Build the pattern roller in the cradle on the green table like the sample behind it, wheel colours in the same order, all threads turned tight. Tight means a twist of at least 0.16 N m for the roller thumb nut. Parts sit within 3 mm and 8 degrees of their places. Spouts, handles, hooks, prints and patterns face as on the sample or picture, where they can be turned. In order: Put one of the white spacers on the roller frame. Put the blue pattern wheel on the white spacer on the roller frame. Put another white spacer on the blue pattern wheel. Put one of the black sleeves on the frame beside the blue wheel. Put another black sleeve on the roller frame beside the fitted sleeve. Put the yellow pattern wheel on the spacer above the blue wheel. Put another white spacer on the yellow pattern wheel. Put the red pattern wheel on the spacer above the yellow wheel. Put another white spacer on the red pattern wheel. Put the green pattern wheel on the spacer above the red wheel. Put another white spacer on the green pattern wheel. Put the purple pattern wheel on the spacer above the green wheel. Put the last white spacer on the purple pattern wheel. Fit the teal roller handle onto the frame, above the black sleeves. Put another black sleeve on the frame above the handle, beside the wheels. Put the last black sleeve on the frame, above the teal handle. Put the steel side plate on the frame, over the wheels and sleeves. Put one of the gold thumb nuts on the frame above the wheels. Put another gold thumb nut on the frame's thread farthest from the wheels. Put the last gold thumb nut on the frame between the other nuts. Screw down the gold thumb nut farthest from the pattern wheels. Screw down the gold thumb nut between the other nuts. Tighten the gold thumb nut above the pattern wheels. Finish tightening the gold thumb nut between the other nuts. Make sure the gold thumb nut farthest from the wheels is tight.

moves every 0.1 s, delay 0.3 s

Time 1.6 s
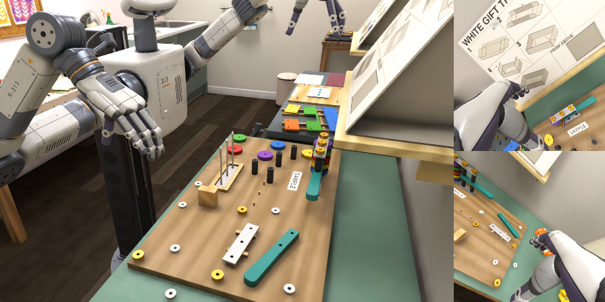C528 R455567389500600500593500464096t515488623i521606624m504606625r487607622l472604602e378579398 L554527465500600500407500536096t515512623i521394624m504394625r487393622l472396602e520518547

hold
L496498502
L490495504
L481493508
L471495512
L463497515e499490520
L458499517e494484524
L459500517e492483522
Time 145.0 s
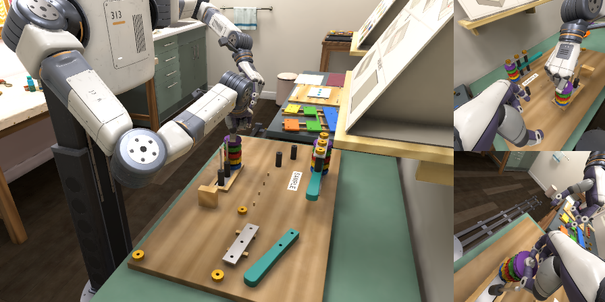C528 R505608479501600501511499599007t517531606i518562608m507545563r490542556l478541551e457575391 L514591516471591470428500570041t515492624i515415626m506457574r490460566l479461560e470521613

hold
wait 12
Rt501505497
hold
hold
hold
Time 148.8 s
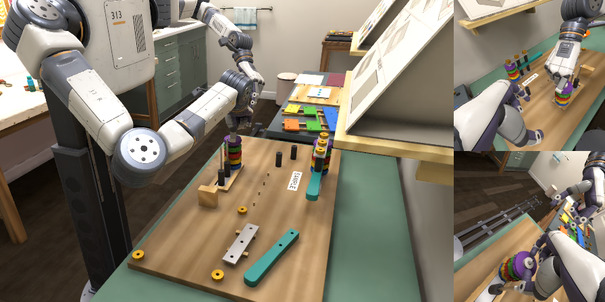C528 R505607479501600500511500599017t516525606i517568608m507545563r489543556l478541551e457575391 L514591516470591470428500570041t515492624i515415626m506457574r490460566l479461560e470521613

R504495478500513500500t501500500m500500506r500500503l500499503
R505503473500517500500m500500504r500500502l500500502
R506507470500519500500m500500503r500500502
R505509468500520501500r500500502l501500502
R506509469500520500500r500500502
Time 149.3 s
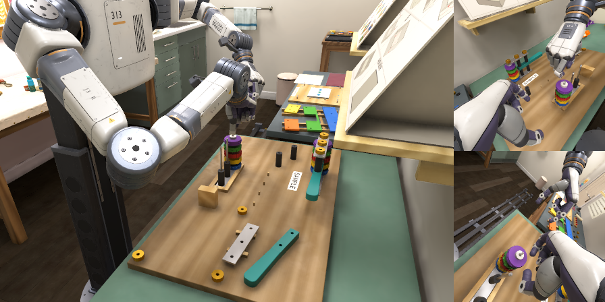C528 R507598471501600500528499596015t517526606i517568608m507543571r490541561l478540556e456572386 L514591516470591470428500570041t515492624i515415626m506457574r490460566l479461560e470521613

R506509469500520500500r500500502l501500502
R506509468500520500500r500500502
R506508468500520500500
R505509468500520500500m500500501r500499501l500500501
R505509469499520500500
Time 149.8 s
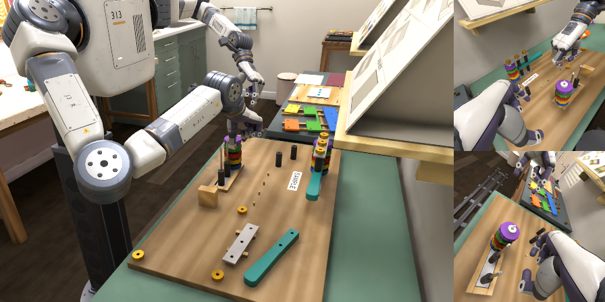C528 R510602457501600500556499583015t517526606i517568608m507543574r490541564l479539558e445575377 L514591516470591470428500570041t515492624i515415626m506457574r490460566l479461560e470521613

R505509469499520500500
R506508468500520500500
R506508468500520500500
R506509468500520500500
R505509469500520500500
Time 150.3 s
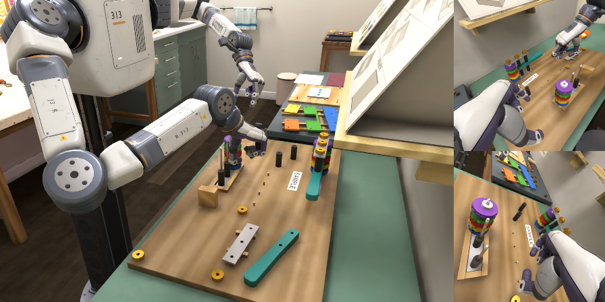C528 R513606441501600500582500558015t517526606i517568608m507543574r490540566l478539559e434576372 L514591516470591470428500570041t515492624i515415626m506457574r490460566l479461560e470521613

R505509468499520500500
R505509468499520500500
R506509469500520500500
R505509469500520500500
R505508469500520500500e494501499
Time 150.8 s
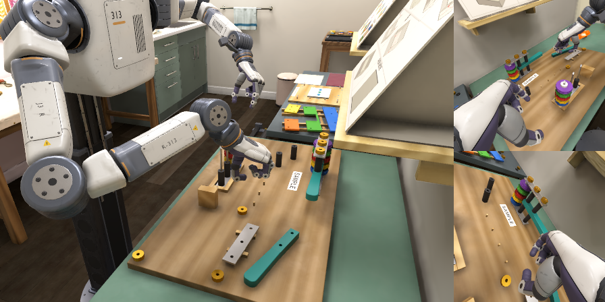C528 R516611423500600500597500522015t517526606i517568608m507543574r490540566l478539559e426578370 L514591516470591470428500570041t515492624i515415626m506457574r490460566l479461560e470521613

R505509469499520500500
R506509469499519500500
R506509469500520500500
R506508468500520500500
R505509469500520500500
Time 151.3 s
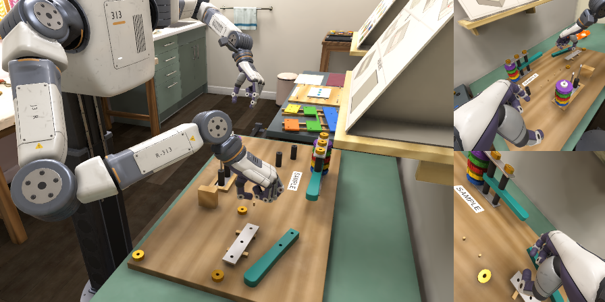C528 R519615407500600500599500487015t517526606i517568608m507543574r490540566l478539559e422579370 L514591516470591470428500570041t515492624i515415626m506457574r490460566l479461560e470521613

R505508469500520500500
R505508470500519500500
R505508472499518500500
R504509475499516500500
R503509481500513500500
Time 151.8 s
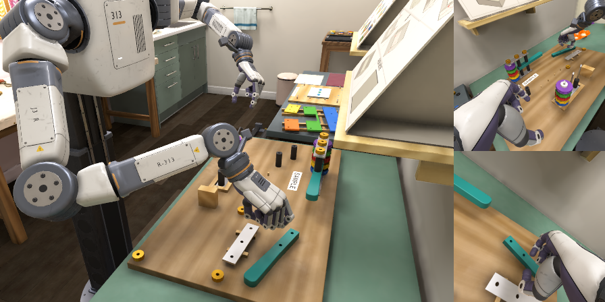C528 R521619393500600500590500457015t517526606i517568608m507543574r490540566l478539559e422582372 L514591516470591470428500570041t515492624i515415626m506457574r490460566l479461560e470521613

R502508487500508500500
R501505494499504500500
R500502498
R500500500500500500500
hold
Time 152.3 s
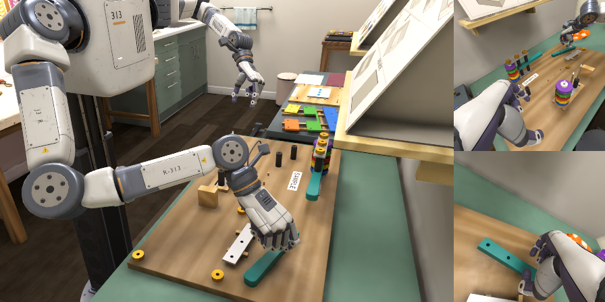C528 R523624381500600500576500435015t517526606i517568608m507543574r490540566l478539559e424583374 L514591516470591470428500570041t515492624i515415626m506457574r490460566l479461560e470521613

hold
Rt500499502i499502503m499500501
Rt500493509i499510511m499502513
Rt502479517i501524517m498513534
Rt499469515i505532513m499542547
Rt500470507i507526504m501554536
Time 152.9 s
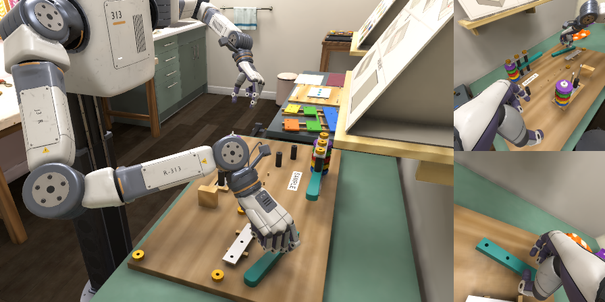C528 R523624381500600500576500435016t517525607i517569610m506543575r490540566l478539559e424583375 L514591516470591470428500570041t515492624i515415626m506457574r490460566l479461560e470521613

Rt498482501i506512499m502550517
Rt498492499i503504499m502528502
hold
Rt498501501i501501500m500500499
Rt499512501i500488500m500488500
